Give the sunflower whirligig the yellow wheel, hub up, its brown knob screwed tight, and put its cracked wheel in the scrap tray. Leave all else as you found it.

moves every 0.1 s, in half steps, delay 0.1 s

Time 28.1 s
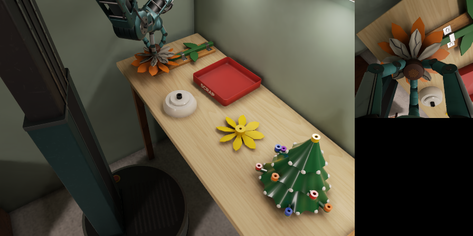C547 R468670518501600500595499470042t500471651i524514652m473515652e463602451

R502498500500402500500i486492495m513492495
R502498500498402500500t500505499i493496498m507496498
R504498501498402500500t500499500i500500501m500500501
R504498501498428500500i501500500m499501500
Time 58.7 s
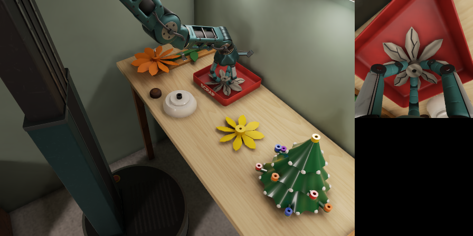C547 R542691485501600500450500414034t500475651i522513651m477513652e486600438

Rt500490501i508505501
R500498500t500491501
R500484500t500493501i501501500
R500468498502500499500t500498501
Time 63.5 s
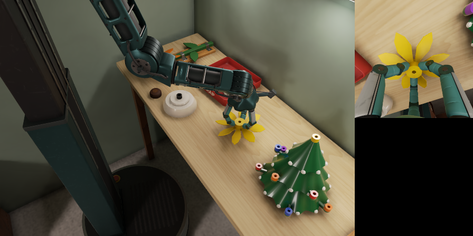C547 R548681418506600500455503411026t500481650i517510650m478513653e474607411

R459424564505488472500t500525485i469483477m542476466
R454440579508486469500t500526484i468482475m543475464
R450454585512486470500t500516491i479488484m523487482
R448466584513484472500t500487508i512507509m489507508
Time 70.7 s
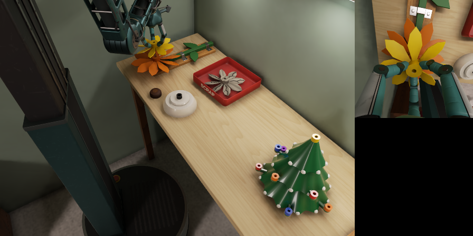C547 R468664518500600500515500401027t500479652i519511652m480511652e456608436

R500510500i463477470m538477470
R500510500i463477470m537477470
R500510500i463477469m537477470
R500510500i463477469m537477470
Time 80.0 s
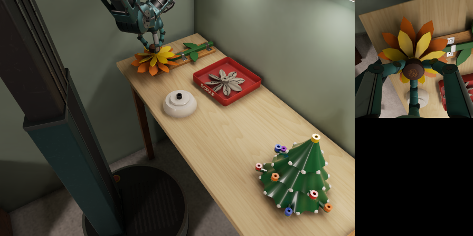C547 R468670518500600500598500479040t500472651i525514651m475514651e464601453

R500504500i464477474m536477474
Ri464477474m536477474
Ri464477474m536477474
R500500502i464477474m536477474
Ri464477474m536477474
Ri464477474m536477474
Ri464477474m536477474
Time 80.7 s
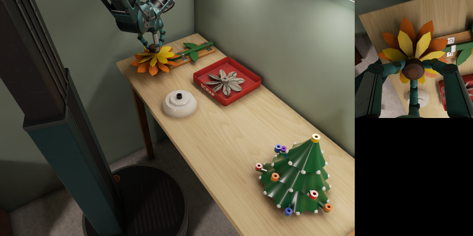C547 R468670518500600500598500479040t500471651i525514651m475514651e464601453

R500500500i464477474m536477474
Ri464477474m536477474
Ri464477474m536477474
Ri464477474m536477474
Ri464477474m536477474
R500502500500506500500t500526487i470480481m530480481
R498504500500518500500t500522490i475483485m525483485
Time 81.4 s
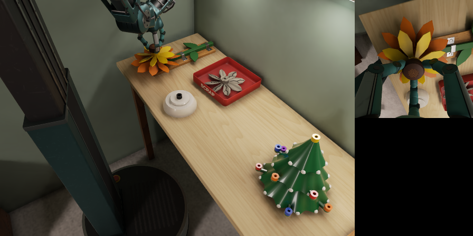C547 R468670518500600500597500478040t500471651i525514651m475514651e464601453

R498504500500536500500t500519492i478484488m522484488
R498506500500552500500t500517493i481486490m519486490
R498506500500568500500t500515494i483487492m517487492
R498506500500578500500t500514495i485488493m516488493
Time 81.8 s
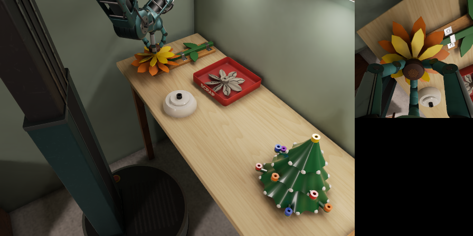C547 R468670518500600500587500450041t500471651i525514651m475514651e462603449

R498506501500584500500i485488493m515488493
R498506501500586500500t500512496i487489494m513489494
R498508501500586500500t500506499i493495498m507494498
R498508501500586500500t500499500i499500500m501500500
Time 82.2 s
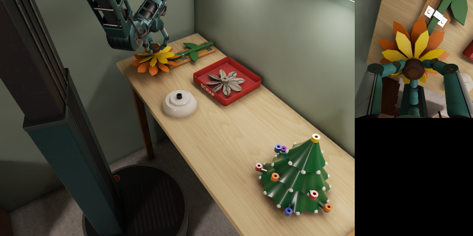C547 R468670518500600500541500409042t500471651i525515651m475515651e458607440

R498508501500562500500i501500500m499500500
Rt500499500i501501500m499501500
R500502502500480498500t500498500i501501500m498501500
R500498500500436500500i501501500
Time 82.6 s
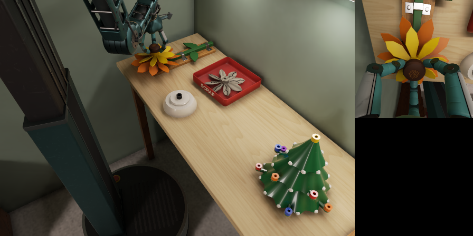C547 R468671518500600499510499400046t500469652i528516652m472516652e455608436

R502498500500410500500
R502498500502398500500
R502498500500392500500m499501500
R501496502500390500500t500499500i501501500
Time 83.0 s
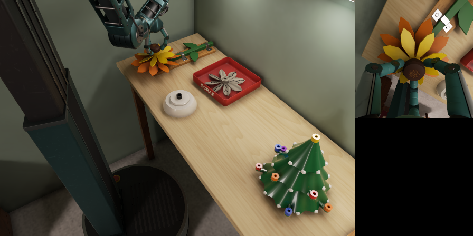C547 R468671518501600500570500429049t500467652i529517652m472516652e459606441

R501496502500390500500t500498500m498501500
R500498502500390502500i502501500
R500498500498390501500t500504501i497498501m503498501
R500498500498390500500t500504501m503498501
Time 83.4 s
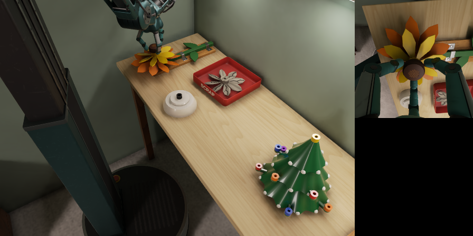C547 R468670518500600500600500504052t500466652i530517652m470517652e464599455

R500496500500408500500t500504500
R498496500500450502500i498499499m502499499
R500500500t500507498i493496497m508495497
Rt500512496i487492494m515492494
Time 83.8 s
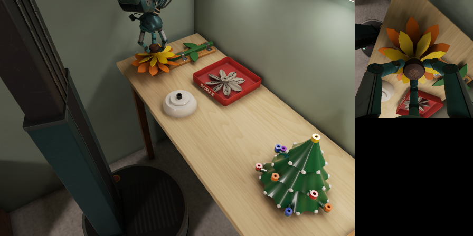C547 R468670518500600500584501555045t500469653i526515652m473516652e466591467

R502500500500502498500t500513495i485491494m516491493
hold
R501498502500520500500
R501498502500562500500
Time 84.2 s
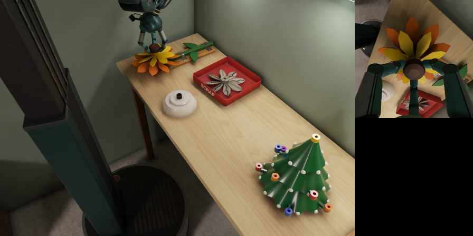C547 R468670518500600500587500549042t500470652i525514652m474515652e466592467

R501498502502596499500
R502498500502610499500
R502498500502610500500
R502500500500610500500
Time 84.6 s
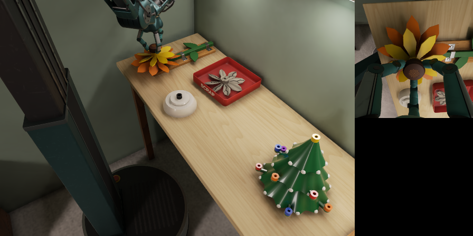C547 R468670518500600500597500475042t500470652i525514652m474515652e463601452

R502500500500612500500
R500498498502612500500
R500498498502608499500t500507498i492495497m509495497
R500500498500604498500t500501500i498499500m502499500
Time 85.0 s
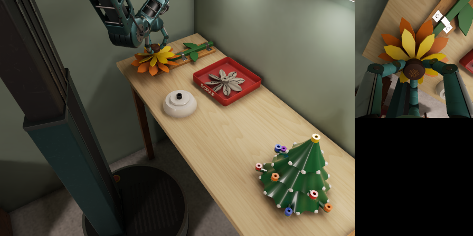C547 R468670518500600500556500417042t500470652i525514652m474515652e459606442

R500498500500592500500t500499500i501500500m499500500
R500498500502552500500t500499500i501501500m499501500
R498500500502506500500t500498499i502501499m499501499
R499502498500456500500t500497500m498501500
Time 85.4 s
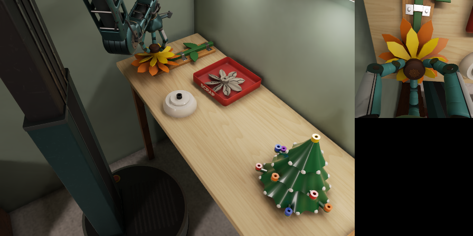C547 R468669518500600501509501400047t500468652i527516652m472516652e455608436

R500502498498420500500t500497500i502501500m498501500
R502500500498400500500i502501500m498501500
R500500502500394500500i502501501
R500500502502390500500t500499500i502501500m499501500
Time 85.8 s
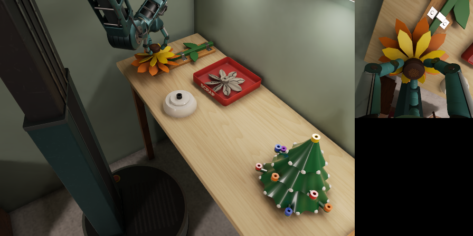C547 R468670518501600499563499422051t500466652i529517652m470517652e458607440

R502498500500390502500
R502498500498390501500i501501500
R500500502500390500500t500501500i499500500m501499500
R500500502500390500500t500504500i497498500m504498500
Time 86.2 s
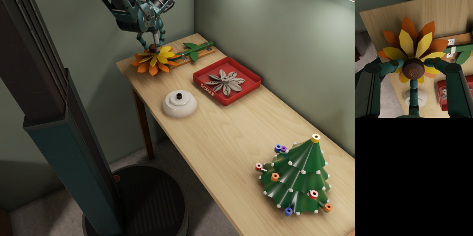C547 R468670518500600500600499505053t500465652i530518652m470517652e465598457

R500498500500394500500
R498498500498428501500t500504500i497498500m504498500
R498498500498470501500t500503500i497498500
R500498500500494500500t500503499i495497499m505497498
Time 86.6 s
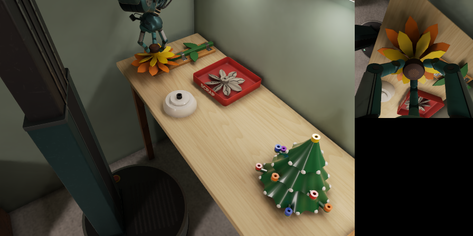C547 R468670518500600500584500554046t500469652i528516652m473516652e466591467

Rt500508497i490494496m512493495
Rt500512496i485491494m517490493
R500500500500504500500
R500500500500532500500t500511496m515491494
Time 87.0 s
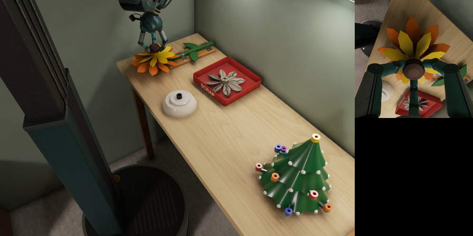C547 R468670518500600500584500555042t500471652i526515652m474515652e466591468

R500498500500568500500i486492494
R500498500500588500500
R500500500500592500500
R500500500500592500500
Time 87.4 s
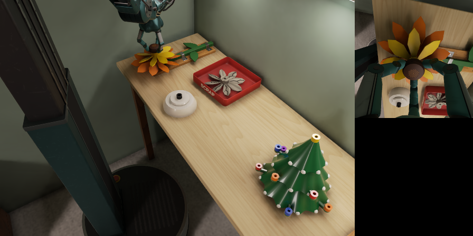C547 R468670518500600500600500498042t500471652i526515652m474515652e465598457

R500498500500592500500
R500498500502592500500
R498500500502592499500
R498500500500592498500
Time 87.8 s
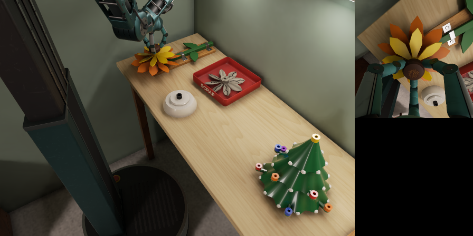C547 R468670518500600500581500441042t500471652i526515652m474515652e462604447

R498498500500592500500t500509497i488493495m513492495
R498500500500592500500t500504499i495497498m506497498
R498500500500590500500t500499500i501500500m499500500
R498498500502560500500
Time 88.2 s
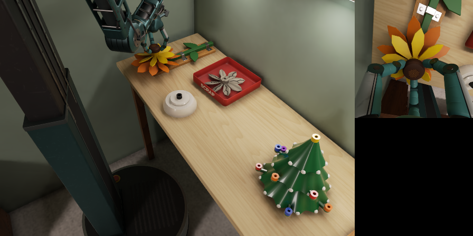C547 R468670518500600500516500401044t500470652i527516652m474515652e456608437

R498500501502518499500t500498500i501501500m499501500
R500502500499470498500t500498500i501500500m498501500
R500502498498428500500t500497500i501501500m498501500
R502500500498404500500
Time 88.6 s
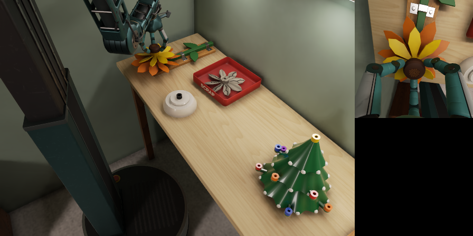C547 R468670518500600500532500405049t500467652i529517652m471516652e456608438

R502500500500396500500
R502500500500392500500t500499500m499501500
R500500500500390500500t500499500i501501500
R500498502500390502500t500498500m499501500
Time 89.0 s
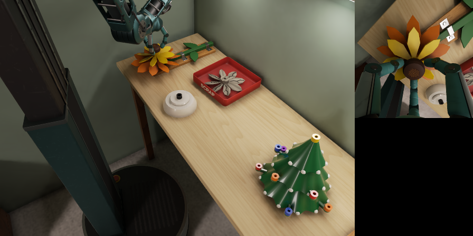C547 R468670518501600500591499458052t500466652i530517652m470517652e462603448

R501500502500390502500
R502500500500390500500t500504500i496498500m504498500
R500500500498390500500t500504500
R498498500498416500500
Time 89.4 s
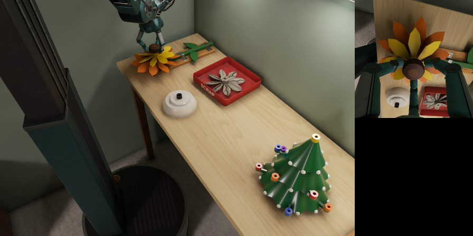C547 R468670518500600500592500539048t500467652i528516652m472516652e466593464

R498498500500462500500t500499500i499500500m501500500
R500498500500518500500t500504499i494497498m507496498
R502500500500570500500t500509497i488493495m513492495
R502500500500600500500t500513496i485491494m517490493
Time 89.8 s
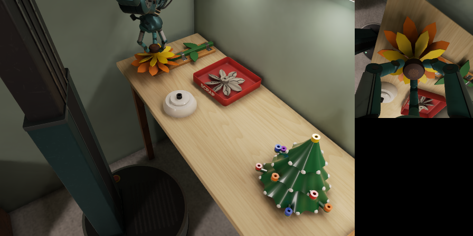C547 R468670518500600500595500532044t500468652i525514651m474515652e466594463

R500500500500610500500i487492495m515491494
R500500500502612500500
R500500498502610500500
R499500498500610500500i488493495
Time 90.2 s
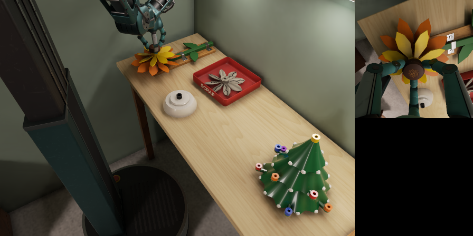C547 R468670518500600500588500452042t500469652i524514651m474515652e462603448

R498500500500610500500
R498500500500608498500t500506498i494496497m508496497
R498500500500604498500t500499500i499500500m501500500
R498500500502584499500i501500500m499500500
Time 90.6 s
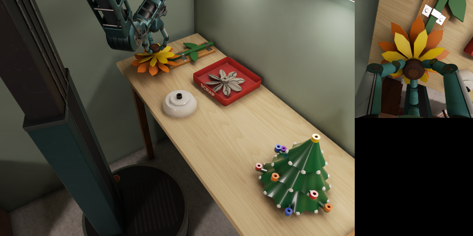C547 R468670518500600499525499403044t500469652i525515651m474515652e456608437

R498500500502542499500t500498500i501501500m499501500
R498500500500496500500t500498500i501501500m498501500
R500502500498448500500t500498500m498501500
R502502500498414500500i500500499
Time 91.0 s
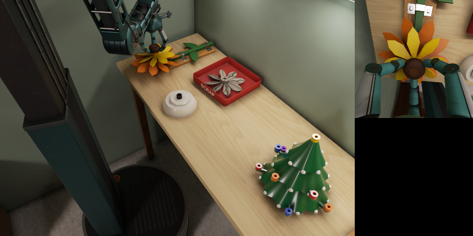C547 R468670518500600500524500403049t500466652i528516652m472516652e456608437

R502500500500398500500i501500500m498501500
R500500500500392500500i502501500
R500500500500390500500
R501498502500390500500t500499500
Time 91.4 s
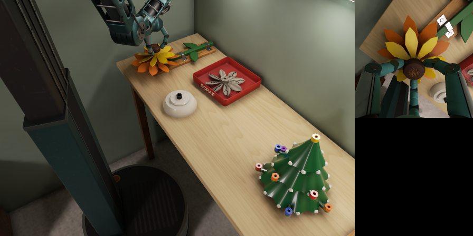C547 R468670518501600500580499440051t500466652i529517652m470517652e460605444

R501498502500390500500i501501500
R500500500500390500500t500501501i499499501m502499500
R500500500498390500500t500503501i497498501m504498500
R500498500498398500500t500504500
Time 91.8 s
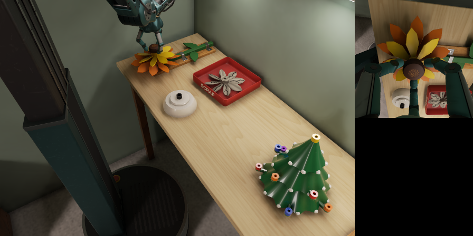C547 R468670518501600501596499529050t500467653i529517652m471517652e465595462

R498498501498436501500t500502500i499499500m501499500
Rt500504499i495497498m505497498
R500500500500498500500t500508497i489494495m511494496
Rt500512495i484491493m517490493
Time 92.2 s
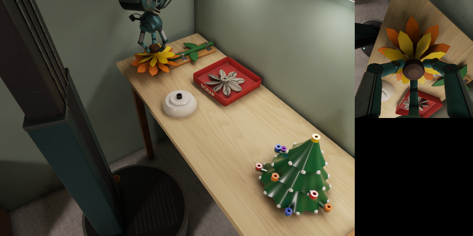C547 R468670518500600500584500555045t500470652i526515652m473516652e466590468

R500498498500506500500
R500498500500538500500t500511496m515491494
R500498500500574500500
R500498498502590500500
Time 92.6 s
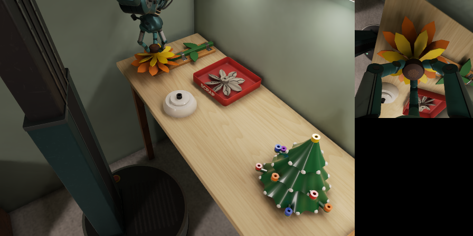C547 R468670518500600499593500537042t500471651i525514651m474515652e466592466

R500498500502592500500
R498498500500592500500
R498498500500592500500
R498498500502592500500
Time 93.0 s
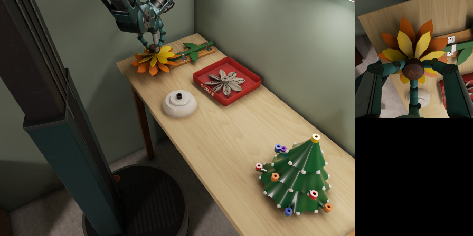C547 R468670518500600499592500461042t500471651i525514651m474515652e463602450

R498498500502594500500
R498498500500592498500
R498498500500592498500t500508497i490494496m511493495
R498498501500592500500t500503499i496498499m504498499
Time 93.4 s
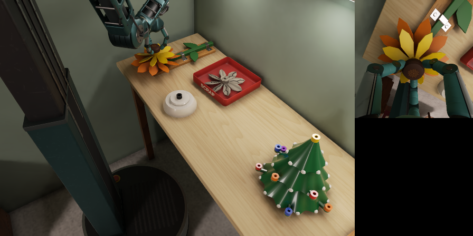C547 R468670518500600499545499411042t500471651i525514651m474515652e458607439

R498498501502586500500t500499500i501500500m499500500
R498498501502552499500t500499500m499501500
R500500502500508498500t500498500i501501500m499501500
R500502500499460498500t500497500i501500500m498501500
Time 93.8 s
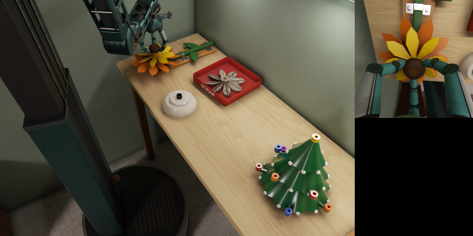C547 R468670518499600500509500400047t500469652i528516652m472516652e455608436

R502502500499424498500
R502500500500402500500t500499500i500500499
R502500500500394500500i501500499
R501500502500390500500t500499500i502501500m499501500
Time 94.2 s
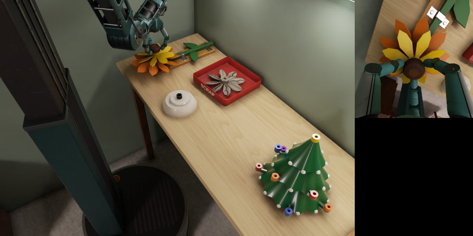C547 R468670518501600500569500427050t500467652i528516651m471517652e459606443

R500500502500390500500t500498501
R500498500500390502500i502501501
R500498500500390502500t500500501i501500501m501500500
R501500502500390500500t500505500i497498500m504498500
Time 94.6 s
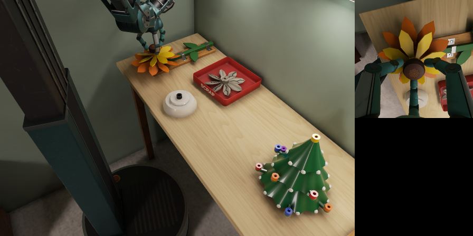C547 R468670518500600501600500502053t500465653i531518652m470517652e465598457

R500500500498392500500i496498500
R498498500498424500500t500505500i496498500m504498500
R500498500500472500500t500501500i499500500m501500500
R502500500500530500500t500505498i495497498m506496498
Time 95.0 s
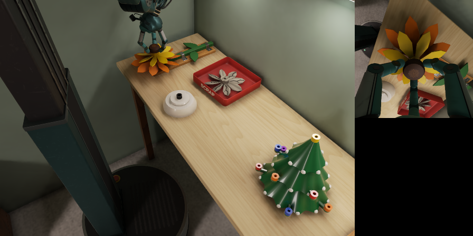C547 R468670518500600500584500554046t500469653i527516652m472516653e465591467

R502500500500580500500t500510496i489494496m513493495
R502500500500604500500t500514495i485491494m517490493
R500500500500610500500
R500500498500612500500
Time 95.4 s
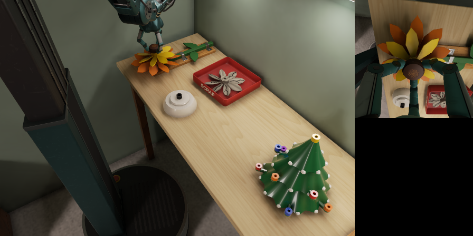C547 R468670518500600499600500498042t500470652i525514651m474515652e465597459

R500500498502610499500
R499500498502610499500
R499500498502610500500t500511496i488493495m514492494
R499500498502606500500t500505499i495497498m506496498
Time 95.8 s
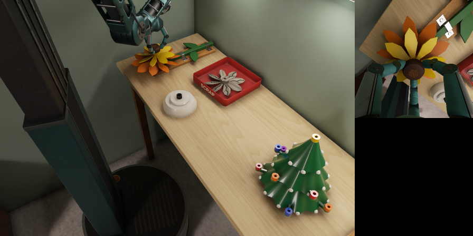C547 R468670518500600500566499425042t500471652i525514651m474515652e460605444

R498500500500600498500t500499500i499500500m499500500
R498498500500578498500t500499500i501500500
R498498501502538499500t500498500i501501500m499501500
R498500500500490500500t500498500i501501500m498501500
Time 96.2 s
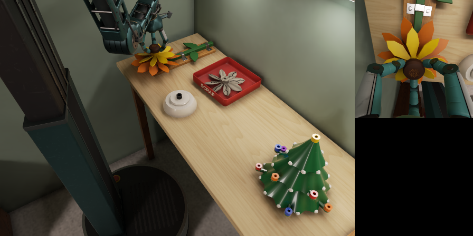C547 R468670518500600500507500400046t500469652i527516652m473516652e455608436

R500502498498444500500t500497500i502501500m497502500
R502502500500412500500i501501499
R500500500500398500500
R500500500500392500500t500499500i501501500
